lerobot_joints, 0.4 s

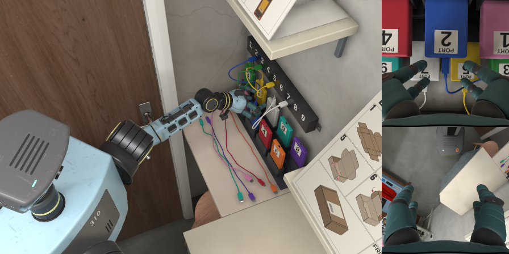R joints 150 29 -103 96 144 -103 -23, 330 -82 565, 0 0 -100, 0 100 0, 112, tips 19 -66 131, 19 66 131, -19 66 131, -19 -66 131. L joints -29 14 70 99 50 -37 -109, 217 751 173, 58 68 -44, -76 65 -1, 60, tips 19 38 120, 19 -38 120, -19 -38 120, -19 37 120. Torso joints 850. Base. Camera 502 -124 1240, -34 50 -80, 87 49 -6
{"right_j1.pos": 150.2, "right_j2.pos": 28.9, "right_j3.pos": -102.6, "right_j4.pos": 95.8, "right_j5.pos": 143.8, "right_j6.pos": -103.0, "right_j7.pos": -22.8, "right_grip.pos": 100, "right_thumb_x.pos": 18.6, "right_thumb_y.pos": -65.8, "right_thumb_z.pos": 131.2, "right_index_x.pos": 18.6, "right_index_y.pos": 65.7, "right_index_z.pos": 131.2, "right_middle_x.pos": -18.6, "right_middle_y.pos": 65.7, "right_middle_z.pos": 131.2, "right_ring_x.pos": -18.6, "right_ring_y.pos": -65.7, "right_ring_z.pos": 131.2, "left_j1.pos": -29.1, "left_j2.pos": 13.9, "left_j3.pos": 69.6, "left_j4.pos": 98.9, "left_j5.pos": 49.8, "left_j6.pos": -37.1, "left_j7.pos": -108.6, "left_grip.pos": 54, "left_thumb_x.pos": 18.6, "left_thumb_y.pos": 38.4, "left_thumb_z.pos": 120.4, "left_index_x.pos": 18.6, "left_index_y.pos": -38.2, "left_index_z.pos": 120.1, "left_middle_x.pos": -18.6, "left_middle_y.pos": -37.6, "left_middle_z.pos": 120.1, "left_ring_x.pos": -18.6, "left_ring_y.pos": 37.2, "left_ring_z.pos": 119.9, "t1.pos": 850.4, "forward.pos": 0.0, "left.pos": 0.0, "turn_left.pos": 0.0}

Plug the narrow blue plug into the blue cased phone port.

{"right_j1.pos": 150.2, "right_j2.pos": 28.6, "right_j3.pos": -102.5, "right_j4.pos": 95.6, "right_j5.pos": 143.8, "right_j6.pos": -103.0, "right_j7.pos": -22.7, "right_grip.pos": 100, "right_thumb_x.pos": 18.6, "right_thumb_y.pos": -65.8, "right_thumb_z.pos": 131.2, "right_index_x.pos": 18.6, "right_index_y.pos": 65.7, "right_index_z.pos": 131.2, "right_middle_x.pos": -18.6, "right_middle_y.pos": 65.7, "right_middle_z.pos": 131.2, "right_ring_x.pos": -18.6, "right_ring_y.pos": -65.7, "right_ring_z.pos": 131.2, "left_j1.pos": -31.3, "left_j2.pos": 7.9, "left_j3.pos": 67.3, "left_j4.pos": 97.5, "left_j5.pos": 56.0, "left_j6.pos": -30.4, "left_j7.pos": -116.7, "left_grip.pos": 55, "left_thumb_x.pos": 18.4, "left_thumb_y.pos": 38.9, "left_thumb_z.pos": 120.4, "left_index_x.pos": 18.6, "left_index_y.pos": -38.3, "left_index_z.pos": 119.6, "left_middle_x.pos": -18.6, "left_middle_y.pos": -37.7, "left_middle_z.pos": 120.1, "left_ring_x.pos": -18.6, "left_ring_y.pos": 37.9, "left_ring_z.pos": 120.0, "t1.pos": 850.1, "forward.pos": 0.0, "left.pos": 0.1, "turn_left.pos": 0.0}
